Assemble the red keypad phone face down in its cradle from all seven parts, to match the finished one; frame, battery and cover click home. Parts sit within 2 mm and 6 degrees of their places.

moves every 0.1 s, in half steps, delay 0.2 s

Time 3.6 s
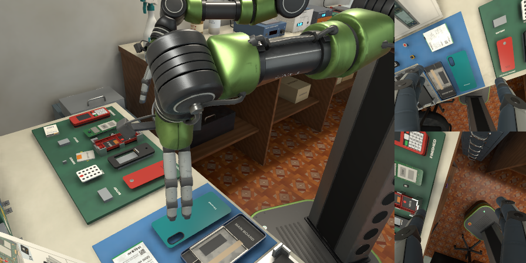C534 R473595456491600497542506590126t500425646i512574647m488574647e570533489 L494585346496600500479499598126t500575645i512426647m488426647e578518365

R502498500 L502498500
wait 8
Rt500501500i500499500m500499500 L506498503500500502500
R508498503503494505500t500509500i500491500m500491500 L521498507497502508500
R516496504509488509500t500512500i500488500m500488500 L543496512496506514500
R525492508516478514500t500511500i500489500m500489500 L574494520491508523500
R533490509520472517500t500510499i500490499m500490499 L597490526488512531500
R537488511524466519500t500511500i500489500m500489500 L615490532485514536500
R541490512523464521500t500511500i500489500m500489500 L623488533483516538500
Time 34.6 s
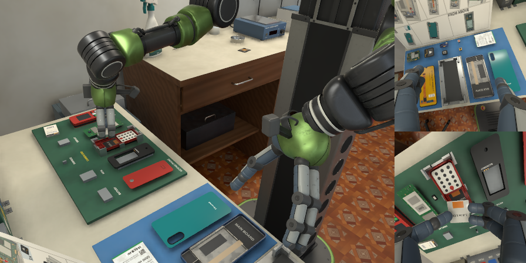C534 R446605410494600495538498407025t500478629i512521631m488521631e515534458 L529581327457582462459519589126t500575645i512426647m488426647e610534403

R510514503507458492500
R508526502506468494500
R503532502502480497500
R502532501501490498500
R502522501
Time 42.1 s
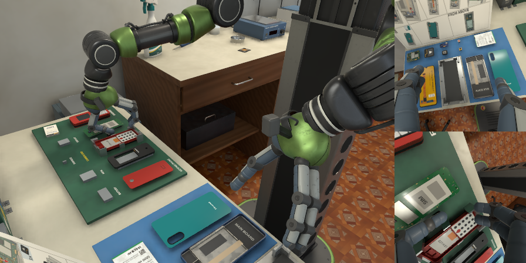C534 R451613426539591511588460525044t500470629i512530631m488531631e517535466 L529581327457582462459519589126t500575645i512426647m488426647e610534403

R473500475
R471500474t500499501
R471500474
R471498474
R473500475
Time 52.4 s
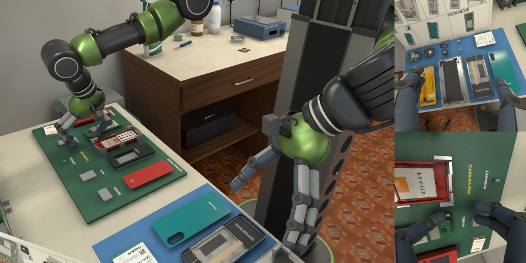C534 R428614412477597487431475432045t500468630i512530631m488531631e497528452 L529580327457582462459519589126t500575645i512426647m488426647e610534403

hold
R501500503499506502500
R497500505497520501500
R493500505497530498500
R489500503497534498500t500499500
R485498498498528499500
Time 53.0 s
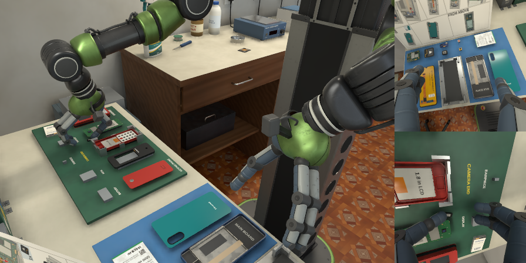C534 R427614413476596488427474436044t500469630i512530631m488531631e496528452 L529580327457582462459519589126t500575645i512426647m488426647e610534403

R484498495
R483498493
R487500495500498500500
R487498495
R489500498500494500500
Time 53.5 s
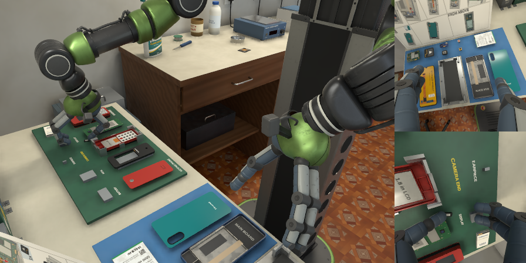C534 R424614412475597491418474448045t500468629i512530631m488531631e492526450 L529581327457582462459519589126t500575645i512426647m488426647e610534403

R491498499
R496500500499496502500
R500498500
R502496501
R503488502
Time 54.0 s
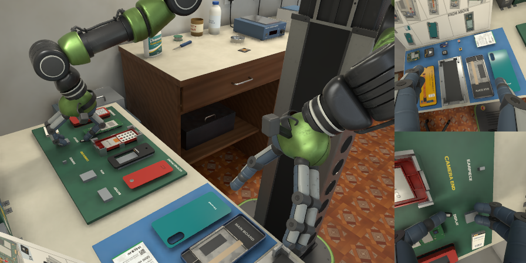C534 R422614411476596490420474446045t500468629i512530631m488531631e491525450 L529580327457582462459519589126t500575645i512426647m488426647e610534403

R503478502
R503474502
hold
hold
R502496501
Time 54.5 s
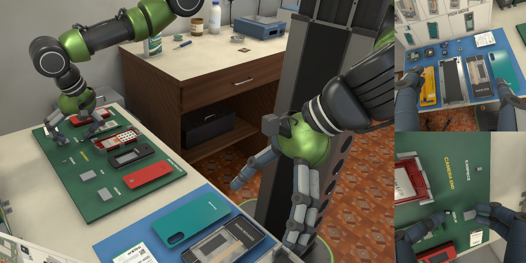C534 R422611412475596489421474445045t500468629i512530631m488531631e492526451 L529580327457582462459519589126t500575645i512426647m488426647e610534403

hold
hold
R502482501
R502468501501496498500t500504500i500496500m500496500
R501464503502486497500t500512500i500488500m500488500
R502474504504476493500t500512500i500488500m500488500
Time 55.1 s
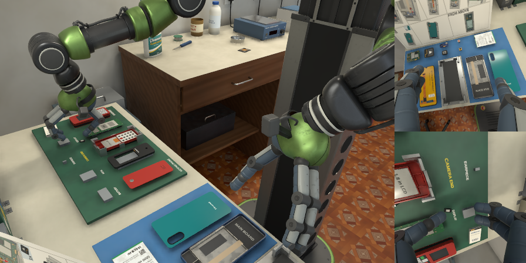C534 R422608412475596489421474445044t500469630i512530631m488530631e493526451 L529581327457582462459519589126t500575645i512426647m488426647e610534403

R503486506505464491500t500512500i500488500m500488500
R503494506506458490500t500503500i500498500m500498500
R503496506508454491500t500503499i500497499m500498499
R505498507510452490500t500503500i500496500m500497500
R505498507510452490500t500505500i500495500m500495500
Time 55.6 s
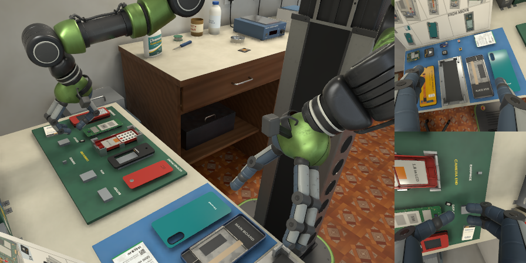C534 R423605412484598488434480427020t500482629i512518631m488518630e492525450 L529581327457582462459519589126t500575645i512426647m488426647e610534403

R505498507510452490500i500495500
R505498507509452492500t500501500i500499500m500499500
R505498507511452493500t500503498i500497499m500498499
R506498506513452494500t500501500i500499500m500499500
R506498506513452494500t500503499i500498499m500498499
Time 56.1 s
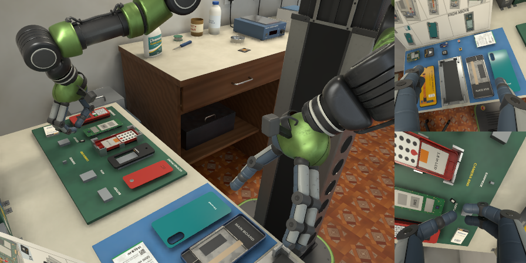C534 R423605414494599491462490408010t500486629i512513631m488514630e490524448 L529580327457582462459519589126t500575645i512426647m488426647e610534403

R504500505512452495500i500498499m500498499
R504502505512454495500t500499500i500501500m500499500
R504508505511462497500t500498501i500501501
R504514505508472498500m500500501
R502514504
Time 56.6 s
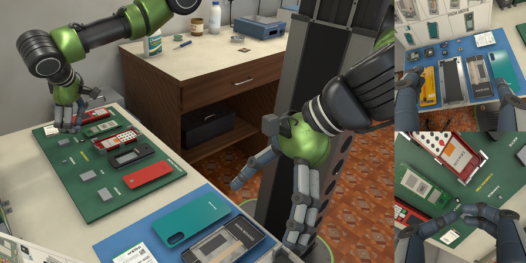C534 R424606415500600499494499400008t500487629i512512630m488512630e491523446 L529580327457582462459519589126t500575645i512426647m488426647e610534403

hold
hold
hold
hold
R502512501
R503526499499502502500
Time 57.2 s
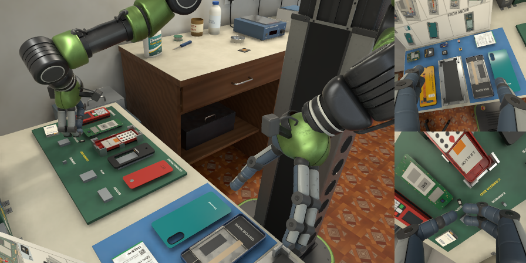C534 R424608415500600501500501400009t500487629i512512631m488512630e490523445 L529580327457582462459519589126t500575645i512426647m488426647e610534403

R503538499
R503542502
R502534501
R502524501
hold
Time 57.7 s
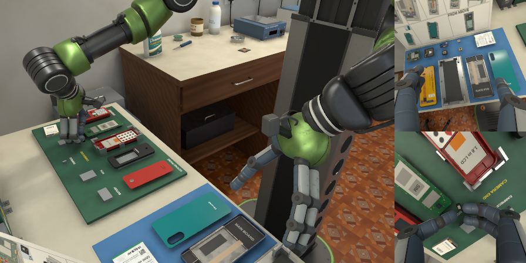C534 R424615415500600501500501400009t500487629i512512631m488512630e488521443 L529581327457582462459519589126t500575645i512426647m488426647e610534403

hold
hold
Rt500505500i500495500m500495500
hold
Ri500494499m500495500
Rt500505500i500495499m500495500
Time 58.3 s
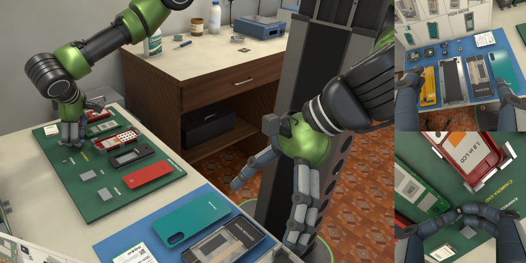C534 R425616415500600501500501400005t500489629i512510631m488510631e487520442 L529580327457582462459519589126t500575645i512426647m488426647e610534403

Rt500501499i500499499m500499499
Ri500499499
hold
Rt500502500i500497499m500499500
Rm500499500
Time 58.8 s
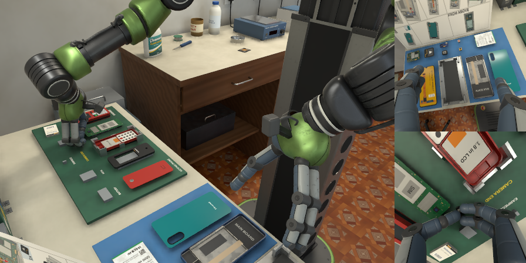C534 R425616415500600501500501400000t500491629i512508631m488507630e487520442 L529581327457582462459519589126t500575645i512426647m488426647e610534403

hold
R501496503
R501482503
R502462501500498500500
R503442499500490500500
R508436498500480500500
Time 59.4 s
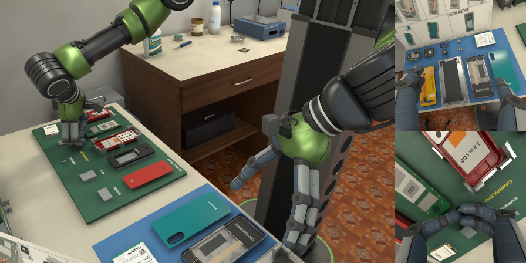C534 R424615415500600501500501400000t500492630i512508631m488506630e488521443 L529581327457582462459519589126t500575645i512426647m488426647e610534403

R512448495500468500500
R516470496501460503500
R517488494501454503500
R517496494501450503500
R517498491499450502500
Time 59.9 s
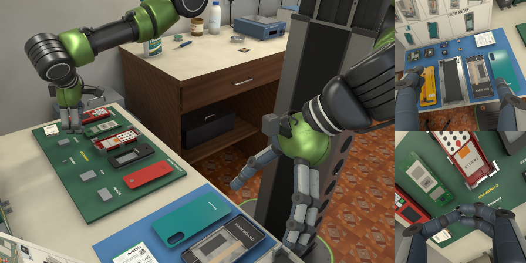C534 R426605414499600501518501402000t500492630i512508631m488506630e497527448 L530580327457582462459519589126t500575645i512426647m488426647e610534403

R516500493499450502500
R517500494499450502500
R517498494499450502500
R518498492499450502500
R517498494498450503500
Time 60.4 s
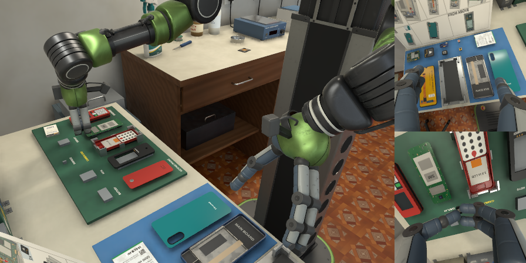C534 R429605413498600500551501414000t500492630i512508631m488506630e505530452 L529581327457582462459519589126t500575645i512426647m488426647e610534403

R516500493498450503500
R516500493498450503500
R516500493499450502500
R516498493499450502500
R517498494499450502500
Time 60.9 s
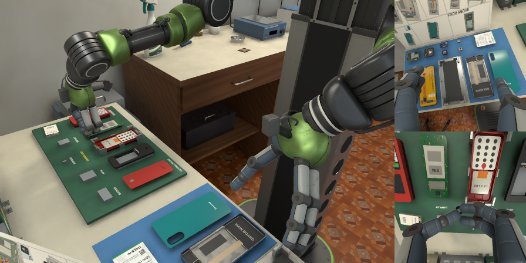C534 R432605411497600498578501437000t500492630i512508631m488506630e512533458 L529580327457582462459519589126t500575645i512426647m488426647e610534403

R517498494496450502500
R517498494496450502500
R516500493497450501500
R516498493497450501500
R516500493497450501500
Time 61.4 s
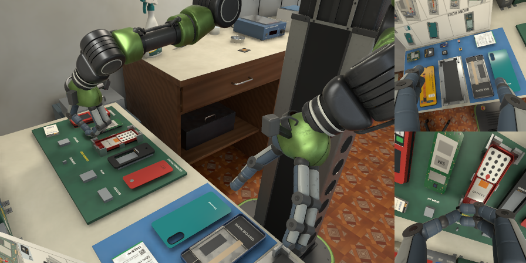C534 R435605409497600496595502468000t500492630i512508631m488506630e518535463 L529581327457582462459519589126t500575645i512426647m488426647e610534403

R516498493497450501500
R516498493497450501500
R516498493497450501500
R516500493497450501500
R517500494497450501500
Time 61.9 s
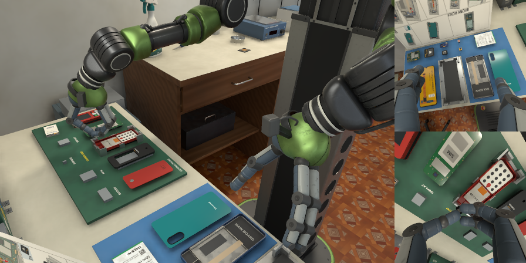C534 R438605407499600494600502503000t500492630i512508631m488506630e522536467 L529581327457582462459519589126t500575645i512426647m488426647e610534403

R516502493497452501500
R513512494497460501500
R509526496497468501500
R507534500
R504532500
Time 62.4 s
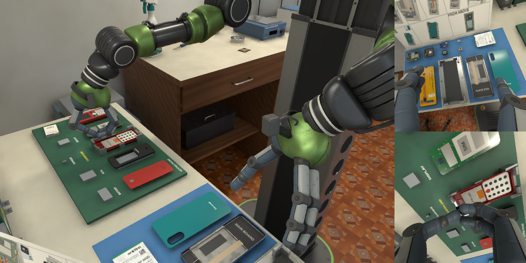C534 R441606406501600492593502536000t500492630i512508631m488506630e524536469 L529580327457582462459519589126t500575645i512426647m488426647e610534403

R503522502
hold
R502504501500500500500
R502500501
hold
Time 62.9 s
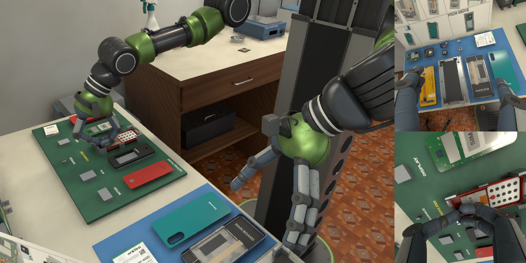C534 R442611405501600491591502541000t500492630i512508631m488506630e524536469 L529581327457582462459519589126t500575645i512426647m488426647e610534403

hold
R502498501500498500500
R502500501500494500500
R502502501
R502504501
R502504501500498500500
hold
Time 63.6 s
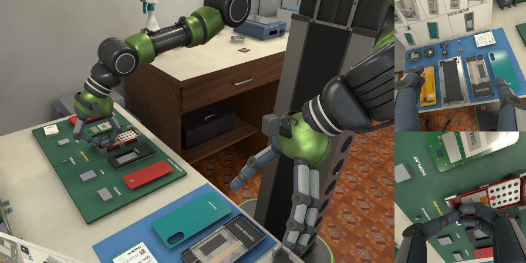C534 R442612405502600492590502543000t500492630i512508631m488506630e524536469 L529581327457582462459519589126t500575645i512426647m488426647e610534403

hold
hold
Rt500501499i500498499
Ri500499500
Rt500499500i500501500m500501500
Rt500498500i500502500m500503500
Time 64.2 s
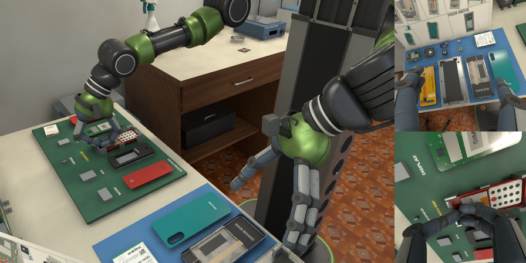C534 R442612405502600492590502544000t500492630i512508631m488506630e523536469 L529580327457582462459519589126t500575645i512426647m488426647e610534403

Rt500496500i500504500m500504500
Ri500503500
hold
hold
Rt500499501
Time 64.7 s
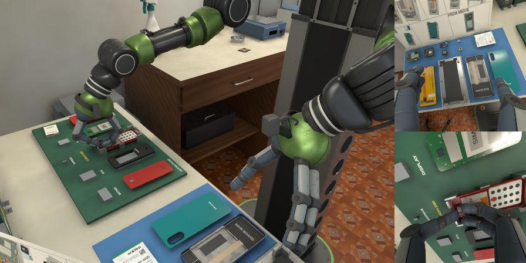C534 R442612405502600492590502544005t500489629i512511631m488509630e523536469 L529580327457582462459519589126t500575645i512426647m488426647e610534403

hold
Rt500498501
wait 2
R501482503
R501466503t500494501i500504500m500504500
R499456506500508500500t500489500i500511500m500512501
R500460512501516503500i500511499
R498472520502528501500t500494499
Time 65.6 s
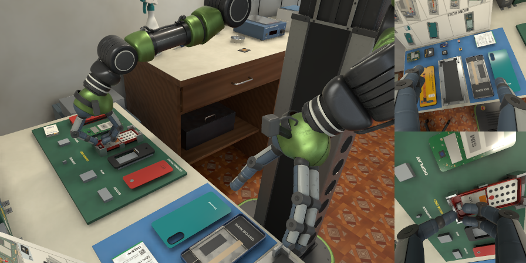C534 R442608406502600492590502543014t500483630i512515631m488513630e524536469 L529581327457582462459519589126t500575645i512426647m488426647e610534403

R498486527502538501500i500503499m500504500
R496494530502544501500i500501500
R497498533503548502500
R497498533503548502500
R497500533503548502500
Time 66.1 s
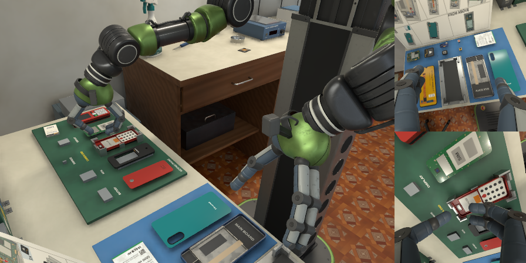C534 R441605411499600493598502519028t500477629i512522631m488522631e526536471 L529580327457582462459519589126t500575645i512426647m488426647e610534403

R497500533503548502500
R499500534504548500500
R497498533503548499500
R497498533503548499500
R496498535503548499500
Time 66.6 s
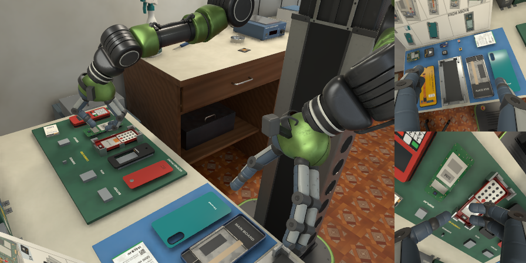C534 R440605417496600496599503485028t500477629i512522631m488522631e526536471 L529580327457582462459519589126t500575645i512426647m488426647e610534403

R496498535504548500500
R496498535504548500500
R497498533504548500500
R497500533503548499500
R497500533503548499500
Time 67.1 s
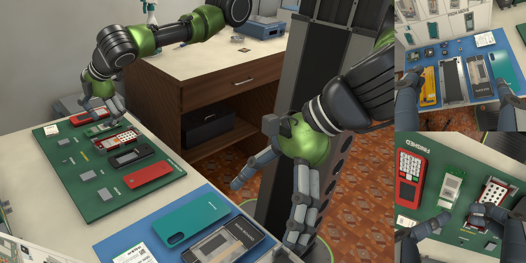C534 R439605424496600499588503453028t500477629i512522631m488522631e524536469 L529580327457582462459519589126t500575645i512426647m488426647e610534403

R497500533504548498500
R498502531504546498500
R498508527501538498500
R500516521501528498500
R499514513
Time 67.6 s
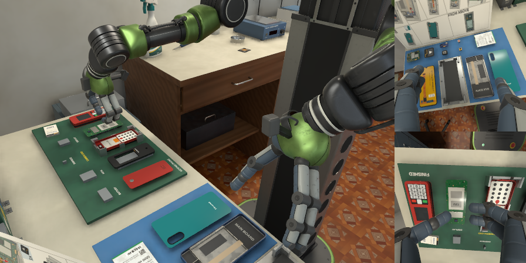C534 R438606431497600502568503427028t500477629i512522631m488522631e521535467 L529580327457582462459519589126t500575645i512426647m488426647e610534403

hold
hold
hold
R503508499
R501520498
R501530498
